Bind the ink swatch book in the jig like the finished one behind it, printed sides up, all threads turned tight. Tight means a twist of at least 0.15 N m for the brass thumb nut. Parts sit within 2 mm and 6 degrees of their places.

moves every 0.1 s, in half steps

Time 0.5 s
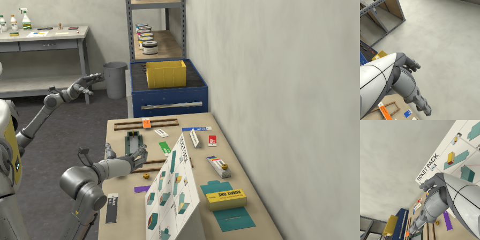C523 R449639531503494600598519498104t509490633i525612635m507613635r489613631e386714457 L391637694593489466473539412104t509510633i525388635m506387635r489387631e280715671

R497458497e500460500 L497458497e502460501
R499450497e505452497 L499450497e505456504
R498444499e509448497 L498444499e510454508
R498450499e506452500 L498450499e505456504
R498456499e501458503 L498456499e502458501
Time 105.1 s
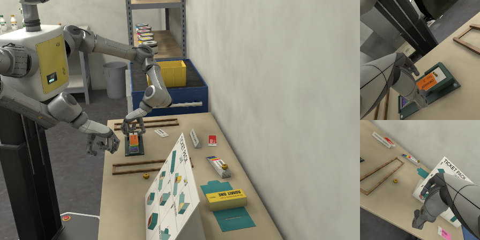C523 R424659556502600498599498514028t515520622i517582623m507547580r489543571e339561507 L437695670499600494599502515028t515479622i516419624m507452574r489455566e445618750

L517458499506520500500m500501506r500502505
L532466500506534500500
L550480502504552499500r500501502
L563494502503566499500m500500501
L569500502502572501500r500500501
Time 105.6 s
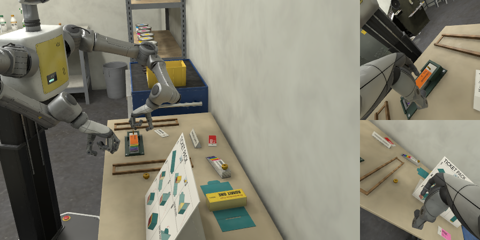C523 R424659556502600498599498514028t515520622i517582623m507547580r489543571e339561507 L446689670498600498598502480028t515480622i516419624m507453580r489457571e451611738

L569500502503574499500
L568500504501574498500
L568500504501574498500
L568500504501574498500
L569500502501574498500
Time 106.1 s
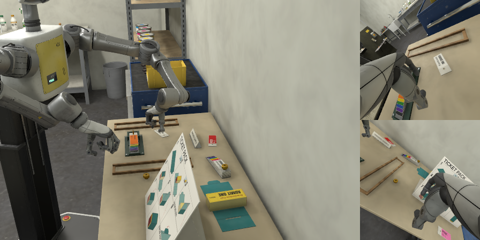C523 R424659556502600498599498514028t515520622i517582623m507547580r489543571e339561507 L466690670496600499560502420028t515480622i516419624m507453580r489456571e456605720

L571500503501574498500
L571500503501574496500
L568500504501574496500
L570498506501574498500
L570498504499574497500
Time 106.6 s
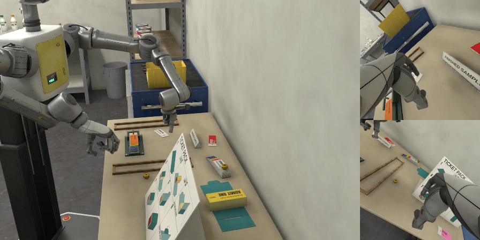C523 R424659556502600498599498514028t515520622i517582623m507547580r489543571e339561507 L485690671497600502499502400028t515480622i516419624m507453580r489456571e457597711

L570500504499574497500
L568502504499574497500
L568500504499574497500
L568500504499574497500
L570498504499574497500
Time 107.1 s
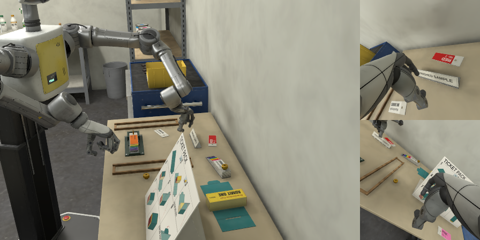C523 R424659556502600498599498514028t515520622i517582623m507547580r489543571e339561507 L501690671499600502444501417028t515480622i516419624m507453580r489456571e458590713

L570498504499574497500
L570500506499574497500
L570504506499574497500
L568508504498574499500
L564512504498572499500
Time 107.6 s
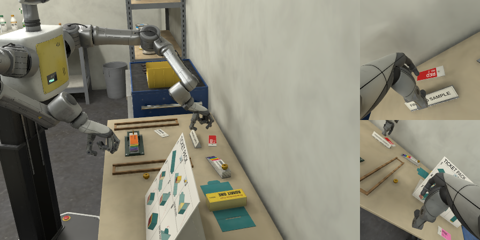C523 R424659556502600498599498514028t515520622i517582623m507547580r489543571e339561507 L522691671500600503403501475028t515480622i516419624m507453580r489456571e458588722

L559514505496566499500
L545512504497550497500
L530508506497532497500
L513502504497516497500
L503500503
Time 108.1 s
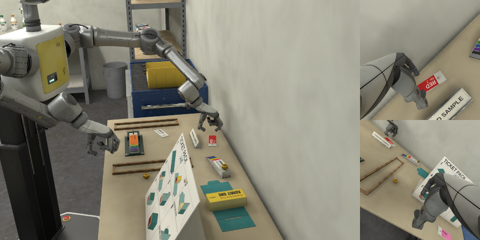C523 R424659556502600498599498514028t515520622i517582623m507547580r489543571e339561507 L531694672501600502400501507028t515480622i516419624m507453580r489456571e457592726

hold
hold
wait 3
L495500503
hold
L497498503
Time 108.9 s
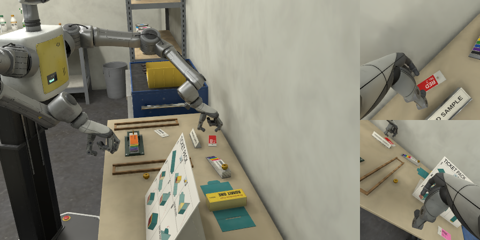C523 R424659556502600498599498514028t515520622i517582623m507547580r489543571e339561507 L530694672502600501400502507028t515480622i516419624m507453580r489456571e457593727

hold
hold
L503508503
L507522504
L511538506500502500500
L515544507
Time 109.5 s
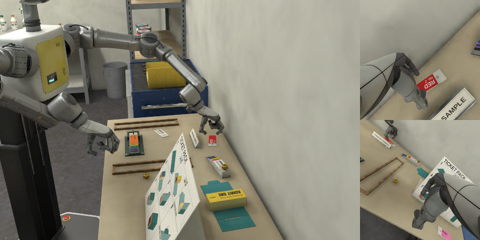C523 R424659556502600498599498514028t515520622i517582623m507547580r489543571e339561507 L533700673501600501400501508028t515480622i516419624m507453580r489456571e457597725

L509544505
L503536503
L499522502
L497510501
L496502501
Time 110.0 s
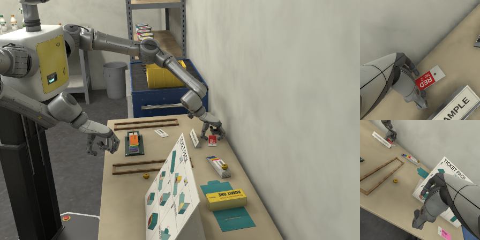C523 R424659556502600498599498514028t515520622i517582623m507547580r489543571e339561507 L534706673502600501400502508028t515480622i516419624m507453580r489456571e456604722

hold
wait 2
L497502503t501497500i501504500
Lt501496500i501505500
L497504503i501505500
Lt501496500i501505500
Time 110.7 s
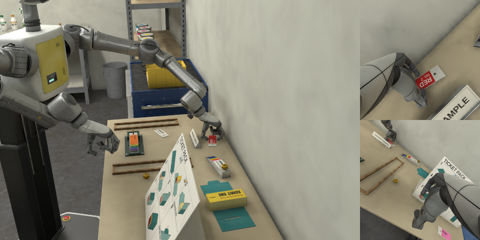C523 R424659556502600498599498514028t515520622i517582623m507547580r489543571e339561507 L534707673502600501400502508023t515477622i517422624m507453580r489456571e456605722

Lt500496500i500505500
Lt501496500
Lt499500500i500501500
Lt500496499i501504498m500500499r500500499
Lt500496499m500500497r500500497
L497500503t500495499i500505499
L497496503t500495500m500500497r500500497
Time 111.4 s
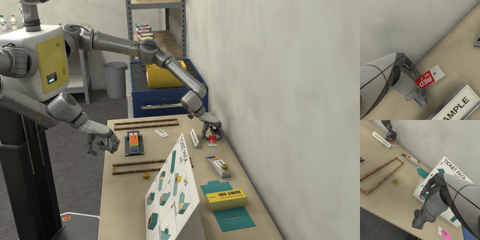C523 R424659556502600498599498514028t515520622i517582623m507547580r489543571e339561507 L534707673502600501400502508019t516475621i518425623m507453578r489456569e455605722

L497490503
L497474503t500495499i501505499m500500498r500499498
L495454503500498500500t500493498i501506498m500500498r500499498
L487440502500492500500
L477436501500482500500t500492498i501508497m500500497r500499498
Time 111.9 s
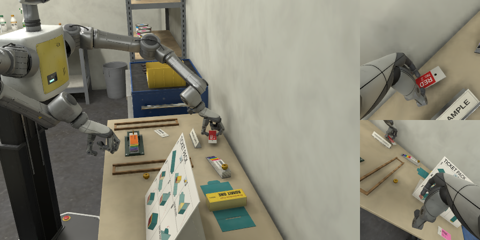C523 R424659556502600498599498514028t515520622i517582623m507547580r489543571e339561507 L533699673502600501400502506019t516474622i518426623m507453574r489455566e457598724

L458442499499464502500t500491498i501509497r500499498e506438494
L443452500499448502500t500490498i501510497m500499497r500499498e506446483
L431464498500438500500t501489498m500499498r500500498
L424476500502432501500t501488497i502511496m500499498r500500498
L422484499501430503500t501487497i502513496m500500498
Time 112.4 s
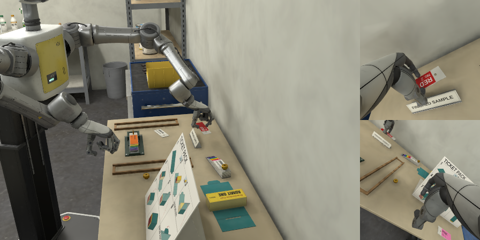C523 R424659556502600498599498514028t515520622i517582623m507547580r489543571e340561507 L519688672502600501408502462019t516474622i517426624m507452570r489455563e458585722

L422490499501428503500t501487497m500500498r500499498
L422496499501428503500t501488497
L420500499501428503500t501488497i502512495
L420502499502428501500t501489497m500500499
L420502499500428500500t501490497i502510496
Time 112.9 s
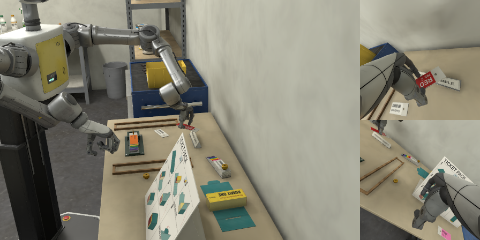C523 R424659556502600498599498514028t515520622i517582623m507547580r489543571e340561507 L500687672502600501449502414019t516474623i517426624m507452568r489454561e458587714

L422500501499428502500t500490497
L422500499499428502500t500490497
L422500501501428503500t500490497
L422500499501430503500t500490497
L420500499501430503500t500490497
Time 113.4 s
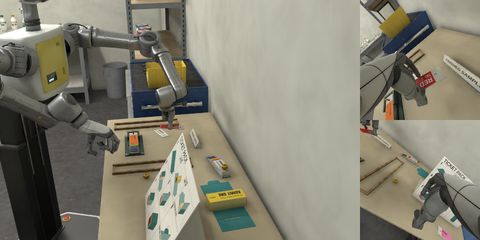C523 R424659556502600498599498514028t515520622i517582623m507547580r489543571e340561507 L480687671501600502510501400019t516474622i518426624m507452568r489454561e457594713

L420500499500428500500t500490497
L422500499500428500500t501490497
L424500500499428502500t501490497
L422500501499428502500t501490497
L422500501499428502500t501489498i501511496
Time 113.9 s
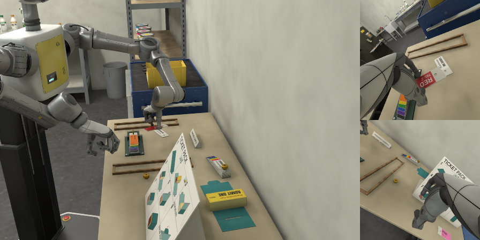C523 R424659556502600499599498514028t515520622i517582623m507547580r489543571e340561507 L461686670502600503567501425019t516474622i518426624m507452568r489454561e456602720

L420500499499428502500t501489498
L422500499499428502500t501489498
L422500499499428502500t501489497e486524561
L424500500499428504500t501490497i502510496
L429500499499434504500
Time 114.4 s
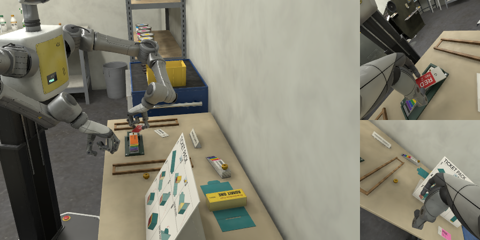C523 R424659556502600499599498514028t515520622i517582623m507547580r489543571e339562507 L443687670501600504596500473019t516474623i517426624m507452568r489454561e452608736

L437498500499442504500t500491498i501509497
L451498501499456502500t501491498
L468500500499470502500t501491498
Lt501491497
L493500502
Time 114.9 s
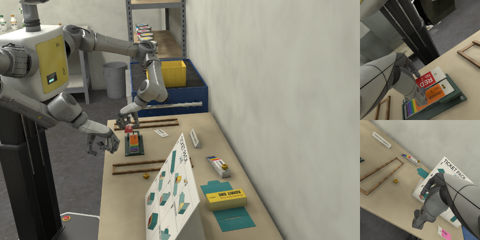C523 R424659556502600498599498514028t515520622i517582623m507547580r489543571e339562507 L431687669498600504599501513019t516474623i517426624m507452568r489454561e449611746

hold
Lt501491498
L499500502t501490497i502510496
L506506502502498501500t501490497
L512516502t501490497
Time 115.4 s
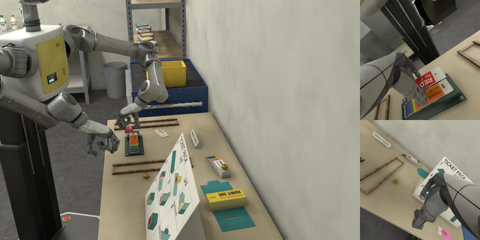C523 R424659556502600498599498514028t515520622i517582623m507547580r489543571e339562507 L432688669497600504599502514019t516474622i518426624m507452568r489454561e449612746

L520524503504500501500t500490498
L522528503506500500500t500489498i501511496
L516524503t500489498
L508516503503500499500t501489497
L501510503t501490497i502510496
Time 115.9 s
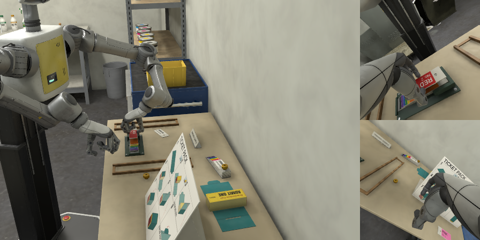C523 R424659556502600498599498514028t515520622i517582623m507547580r489543571e339562507 L436694669497600507599502514019t516474623i517426624m507452568r489454561e449614743

L499508502t501490497
L497506501t501490497
L497504501t500490497
Lt500490497
Lt500490497
Lt500490497
Lt500489497
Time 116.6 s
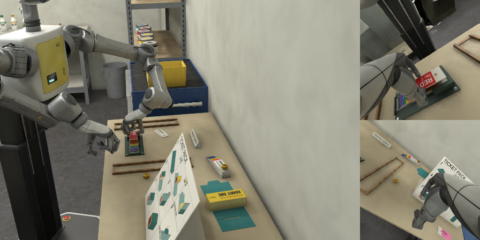C523 R424659556502600498599498514028t515520622i517582623m507547580r489543571e339562507 L436695669497600507599502514019t516474622i518426624m507452568r489454561e449615742

Lt500489497
Lt500489497
L499498502t501489497
Lt501489497
L499498502t501489497
Lt501489497
Lt501489497
Lt501489497
Lt501489497
L499502504t501489497
L499508502
L497512501
L497512501496500499500
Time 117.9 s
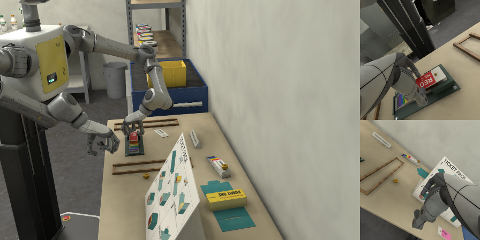C523 R424659556502600498599498514028t515520622i517582623m507547580r489543571e339562507 L436697669497600507599502514019t516474622i518426624m507452568r489454561e449616742

L499512504492500499500
L500508506490498499500
L498506506490498499500
L497502503492500497500
hold
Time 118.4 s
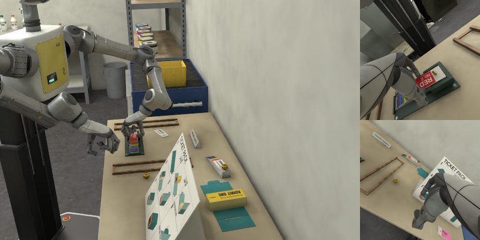C523 R424659556502600498599498514028t515520622i517582623m507547580r489543571e339562507 L436699669498600500599502515019t516474622i518426624m507452568r489454561e447618745

hold
hold
R503504486 L499500502t500495499i500505498
R507514466 Lt500501500i500501500
R516528434500502500500 Li500499500
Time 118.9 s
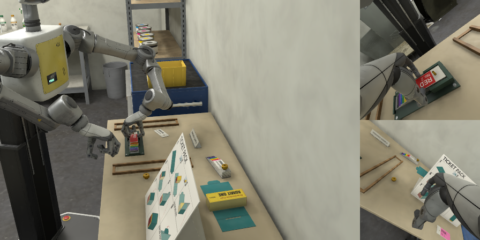C523 R425662552502600498599498514028t515520622i517582623m507547580r489543571e339562507 L436699669498600500599502515020t515475622i518426624m507452568r489454561e447618745

R523538406 L497498501t500501500
R529546389500502500500 L497492501t500501500i500497500m500500501r500500501
R531548382 L499484502t499504500i499495500m500501506r500502505
R532548380498504499500 L501470504498500499500t499505500i499494500r500501506
R531548382 L501458509497500497500m500500507r500501506
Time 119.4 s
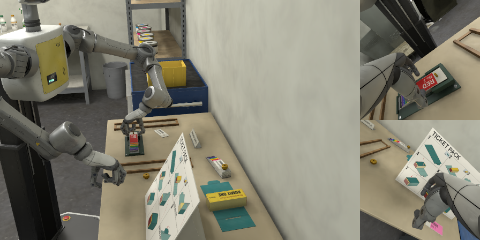C523 R434674521502600499599499511028t515520622i517582623m507547580r489543571e341567506 L436695670499600499599501515027t515479623i517420624m507453573r489455566e447616746

R529548381 L506448525497500489500m500500506r500501505
R529550381499502497500 L515442543497500478500m500500505r500502504
R531548382499504497500 L527438566499500464500m500500503
R530548384 L535438585501500454500m500500502
R530544392 L539440597501500448500t500499500r500500501
